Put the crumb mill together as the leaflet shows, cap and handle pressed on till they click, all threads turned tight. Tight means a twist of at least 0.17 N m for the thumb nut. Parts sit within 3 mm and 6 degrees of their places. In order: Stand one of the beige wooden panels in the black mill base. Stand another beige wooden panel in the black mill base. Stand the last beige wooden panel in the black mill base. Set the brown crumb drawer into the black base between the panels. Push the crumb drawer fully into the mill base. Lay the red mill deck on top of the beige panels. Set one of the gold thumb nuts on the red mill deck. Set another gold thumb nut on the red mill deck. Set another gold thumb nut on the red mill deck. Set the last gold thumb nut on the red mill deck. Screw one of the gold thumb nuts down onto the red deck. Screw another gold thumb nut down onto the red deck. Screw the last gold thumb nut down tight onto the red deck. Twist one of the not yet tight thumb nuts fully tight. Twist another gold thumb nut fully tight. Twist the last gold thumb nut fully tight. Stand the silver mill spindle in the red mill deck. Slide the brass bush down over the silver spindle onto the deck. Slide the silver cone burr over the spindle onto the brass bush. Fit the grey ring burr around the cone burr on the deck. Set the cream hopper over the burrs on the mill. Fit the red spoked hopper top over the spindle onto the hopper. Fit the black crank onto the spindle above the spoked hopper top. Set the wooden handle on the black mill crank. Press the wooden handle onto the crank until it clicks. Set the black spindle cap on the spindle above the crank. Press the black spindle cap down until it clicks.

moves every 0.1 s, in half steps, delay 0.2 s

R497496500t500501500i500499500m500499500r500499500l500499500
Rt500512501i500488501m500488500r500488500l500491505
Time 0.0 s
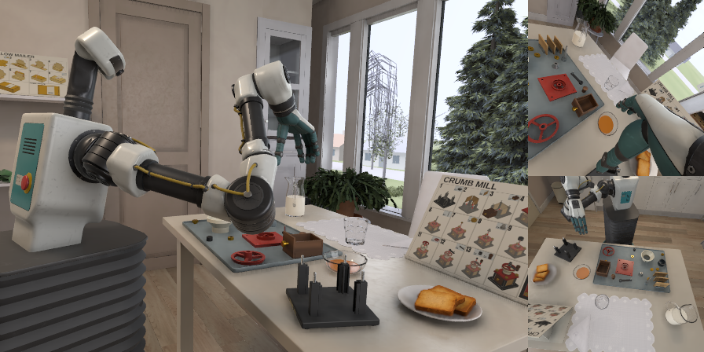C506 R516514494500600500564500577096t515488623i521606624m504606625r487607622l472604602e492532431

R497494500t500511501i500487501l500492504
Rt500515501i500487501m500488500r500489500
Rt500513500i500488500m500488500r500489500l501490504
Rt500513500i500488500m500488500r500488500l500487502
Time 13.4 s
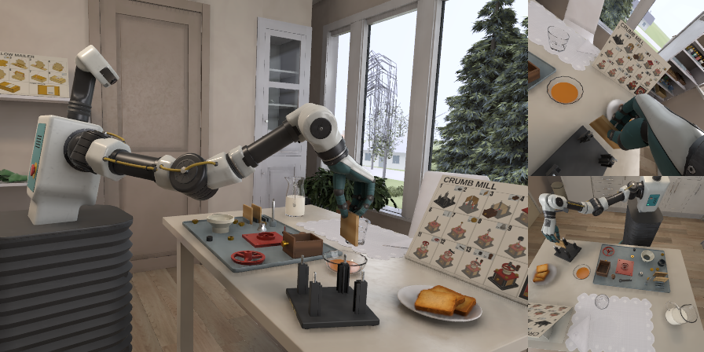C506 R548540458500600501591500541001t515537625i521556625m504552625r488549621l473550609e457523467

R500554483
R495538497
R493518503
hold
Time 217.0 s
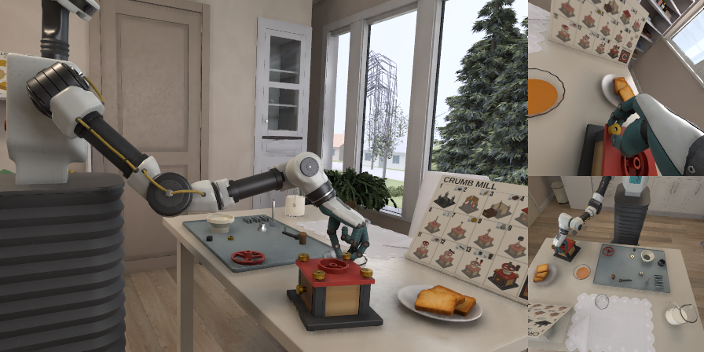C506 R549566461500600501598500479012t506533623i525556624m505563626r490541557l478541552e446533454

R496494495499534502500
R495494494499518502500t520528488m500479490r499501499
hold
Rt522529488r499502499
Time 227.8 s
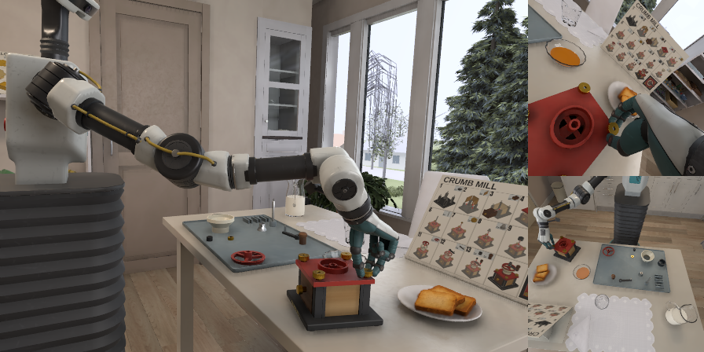C506 R554566435500600500582500557016t515530624i524561625m507561626r490540560l479540554e457512436

R492496501500558500500i497486495r500501498
R493496500500570500500m498483492r500501498l500501499
R496496499500576500500
R496496499500578500500t509526489i498488495m497481491r500501499l500501499
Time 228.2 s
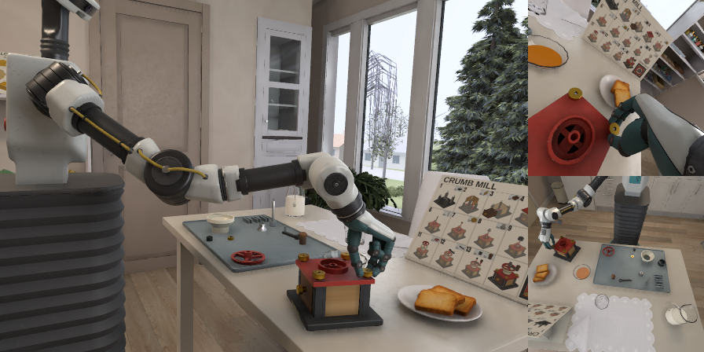C506 R554566435500600500595500531015t511531623i524560625m508563626r490541557l479540552e452520434

R494496498500578500500
R495496497500578500500t513526490m498481491r499501499
R497494498497576500500
R495494497497570500500
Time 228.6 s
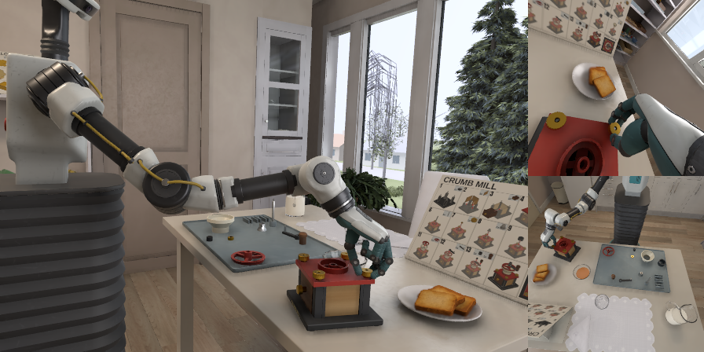C506 R554566436500600501597500476012t509533622i525560624m505563626r490542556l478542551e449527440

R495494497497560500500
R493494495499544502500t515525490i496488495r500501500
R493494495499530502500
hold
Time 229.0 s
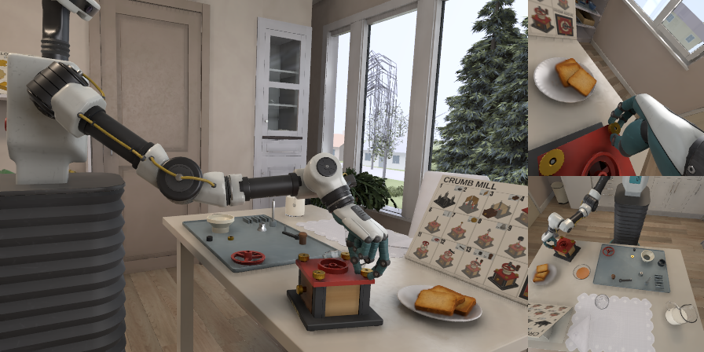C506 R554566436501600500577500436012t508533622i525559624m503563626r489543556l478542551e453524450

Rt517525490m502481491
hold
hold
Rt512517494i497492497m499486494
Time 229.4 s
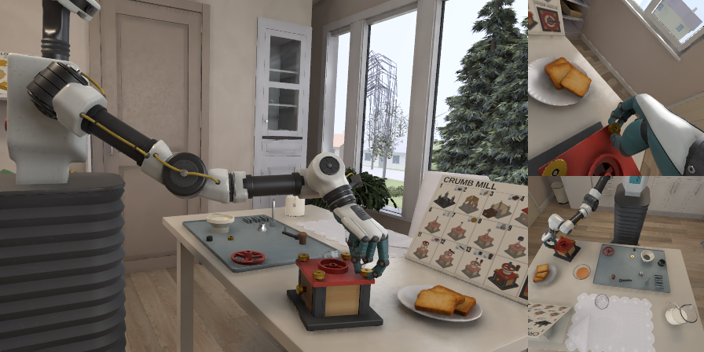C506 R554566436500600500572500431012t508533623i525558624m505563626r490543556l478542551e454522453

R496492502t500505499i500496499m498498499
Rt496500499i501499499m499504500
R498492503500496500500t496497499i500500499m499508501
R496492502500464500500t498494500i500504500m500510501r500499501l500500501
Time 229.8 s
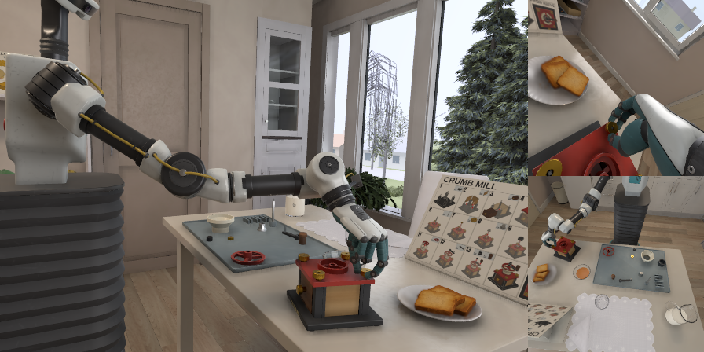C506 R553566435500600500571500430014t512532623i526562625m505560625r490543556l478542551e454521453

R496494499500426500500t502490501i500508500m500510500r500498503l500499504
R494496498500406500500t504493502i499510501m501506500r500499503l500499503
R496494499501404498500t505496501i498506501m501502500r500498506l501498505
R499494502501408498500i498502501r500500504l501500503
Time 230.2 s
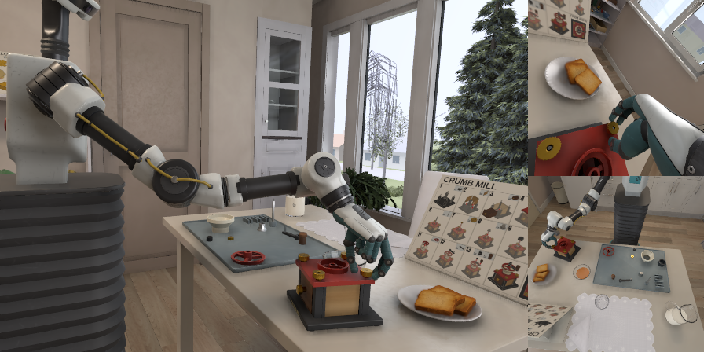C506 R554565435499600500591500458030t510524623i526568625m505571626r490542558l478541553e451525447

R499496502501412498500r500499503l500500503
R499494502501418498500t501500500r500500502l500500502
R497494500500426500500r500500502
R497494500500434500500r500500502
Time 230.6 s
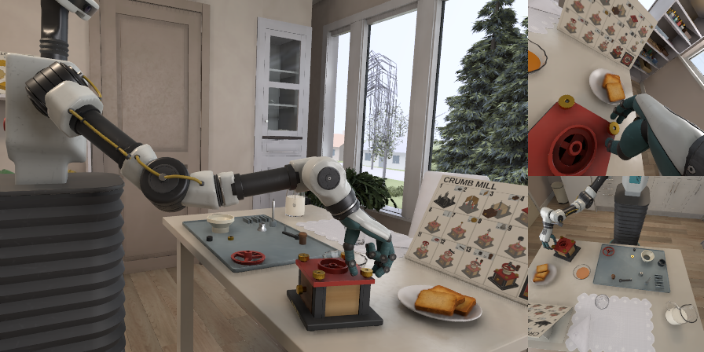C506 R554565435500600500598500522034t514522624i524572626m506572626r490541562l478540557e450524435

R497494500501458498500r500500502l501500501
R494494501
hold
R493494500500500500500r500500501l500499501
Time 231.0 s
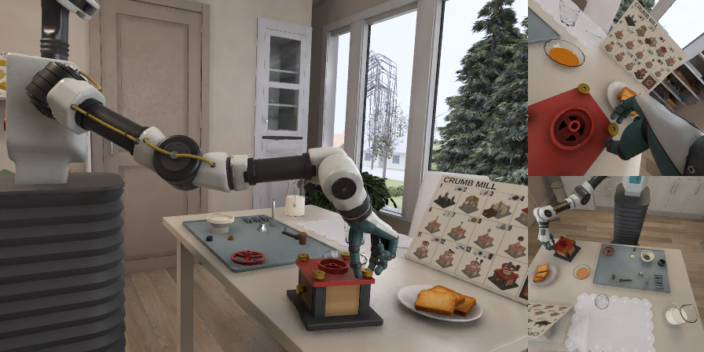C506 R554565435500600500583500556034t514522624i524572626m506572626r490541565l478540558e457513435

hold
Rt501504501i500494500m500495500
R498498503i500493500m500494500
Rt501505500i500493500m500494500
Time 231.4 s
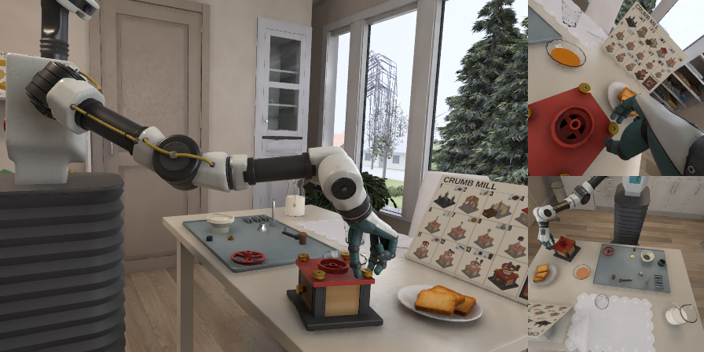C506 R554565435500600500582500557034t514522624i524572626m506572626r490541566l478539559e457513435

Rt500506500i500493500m500494500
Rt500506500i500493500m500494500
Rt500505500i500493500m500494500
R496496499500502500500t500505499i499496499m500497499
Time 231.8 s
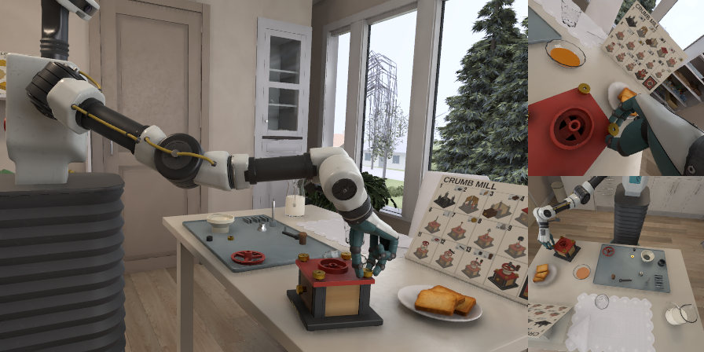C506 R554565435500600500582500557020t515528625i524563626m506564626r490541566l478539560e457512436

R496496499499512502500t501517495i498491497m500492496r500500498l501501498
R494496501499524502500t503528489i497486494m499487493r500500497
R494496501500532500500t504532486i497484493m499485492l501501497
R494496501501532498500t504532486i497483493m499484492r500500497
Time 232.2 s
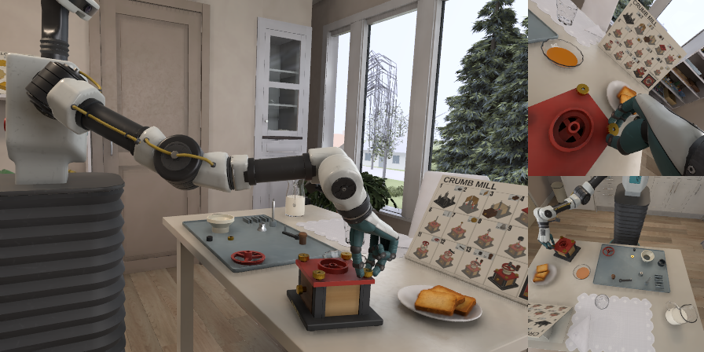C506 R554565435499600500585501552016t515530625i524560626m506562626r490541565l479539559e457513436

R497494500501522498500t505531487r500500497l500500498
Rt507531487l500500498
Rr500500497l500500498
hold
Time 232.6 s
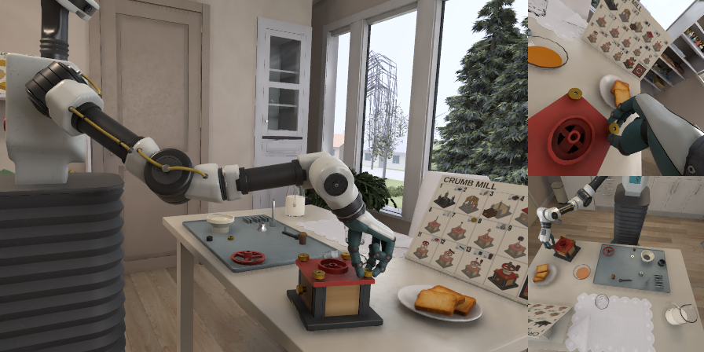C506 R554566435500600501593500536013t512532624i526559625m506561625r490541562l479540556e453520434

R497494500498504499500t508531487m499484493r500501497l500501498
R497494500498528499500
R497494500500556500500
R497494500500572500500t510531486i495483493r500501498l500501498
R497494500500578500500
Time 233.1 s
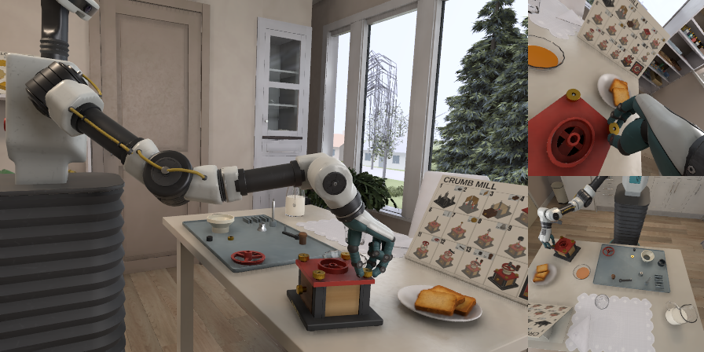C506 R554566435500600500596500528013t512532624i526559625m505561625r490541558l478541553e452522434

R497494498500578500500t516531487i495485494m500483492
R497494498498574499500t519530487m500481491r500501499
R496494495497566500500
R496494502500554500500t521529487i493482492m500486493
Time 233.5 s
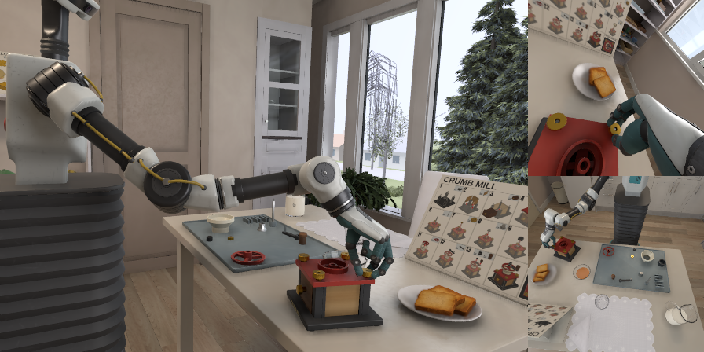C506 R554566436500600501597500476010t504534622i526555624m505563626r490542556l478542551e450526441

R497494505500534500500
Rt524529487m500488494
Rt510526489i497482493m500494497
hold
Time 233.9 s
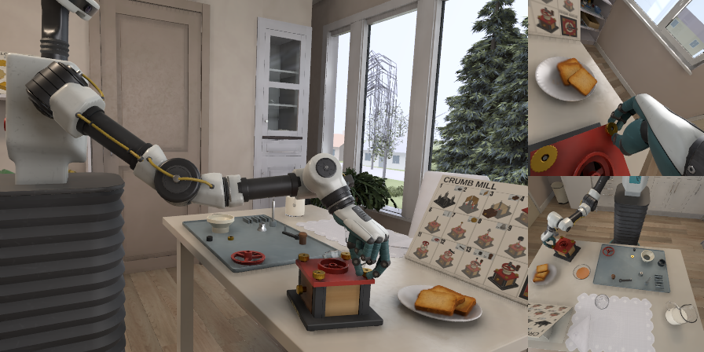C506 R554566434500600500582500442005t507536622i524560626m505552622r490543556l478542551e452524449

Rm500497499
R499492512t511513495i498488495m500504501r500500502l501499501
Rt508494502i499504499m501516504r500497503l501498504
R501490513502498501500t509478504i501515500m501525505r500498506l500499505
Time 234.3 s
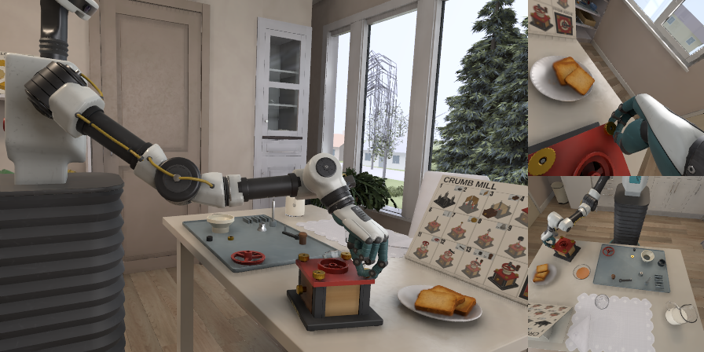C506 R554566433500600499581499441000t505541621i524561626m505549620r490543556l478542551e452524449

Rt509475503i501516499l500499504
R499484509t509476502i500514499m500515501r500500503
R496476502t504490500i499505499r500500502l500500502
R496468499t501498500i499501500r500500502l500500502
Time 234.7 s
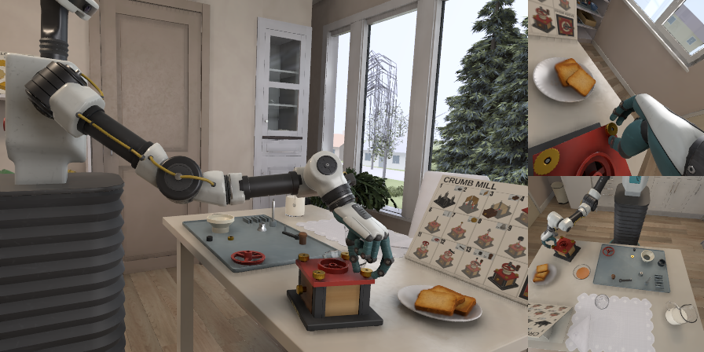C506 R554565435500600500581500441033t512524624i524573626m506571625r490540561l478540556e453523450

R496470499t500503500m500501500
R496480499r500500502
Rr500500502l501500501
hold
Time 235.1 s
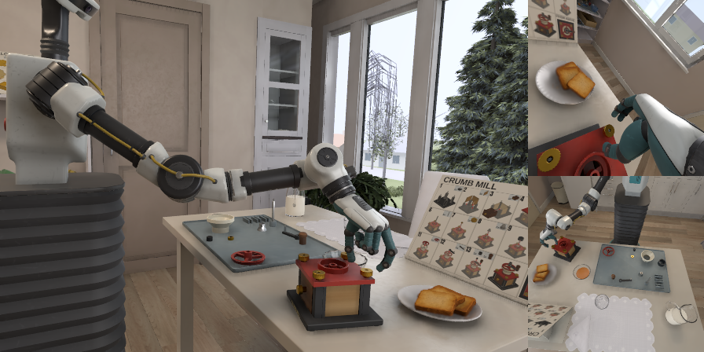C506 R554560435500600500581500441048t515514624i524578625m506578625r490540564l478540558e453523449

hold
Rl500499501
hold
R499496502
hold
R499494502
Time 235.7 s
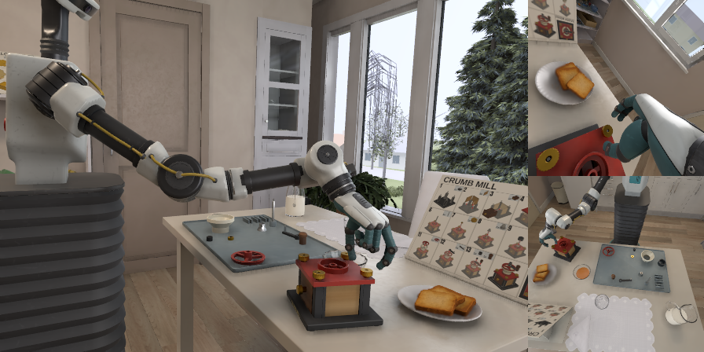C506 R554559435500600500581500441047t515516624i524578625m506578625r490540566l479539560e454523449

hold
R497496500
hold
R491496499500492500500
R484494499500482500500
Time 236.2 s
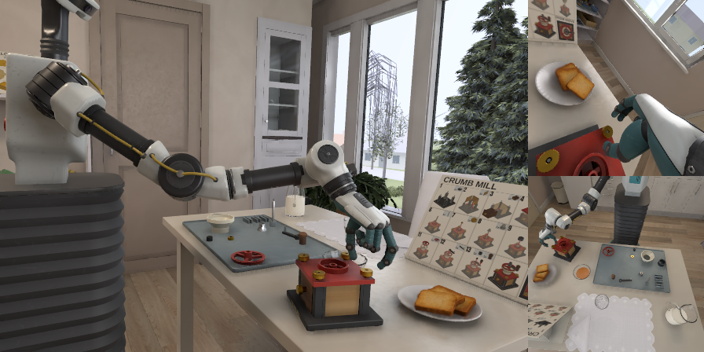C506 R554559435500600500581500441047t515516624i524578625m506578625r490540566l479539560e454522450

R476494496500472500500
R472496495501466498500
R470496494501464498500
R469496495500464500500
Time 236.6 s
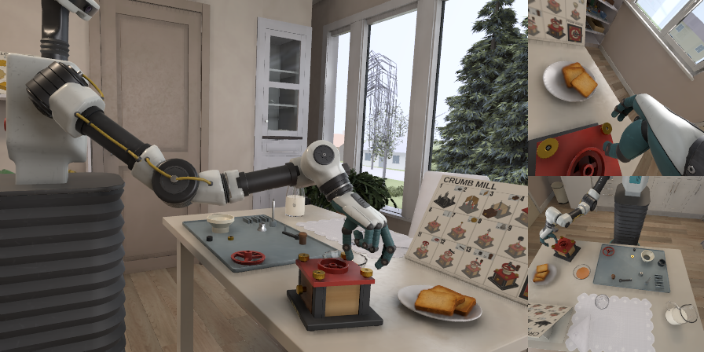C506 R552559435500600500587500451047t515516624i524578625m506578625r490540566l479539560e451526445

R471494497500464500500
R472494495500462500500
R470494494500462500500
R470496494500464500500
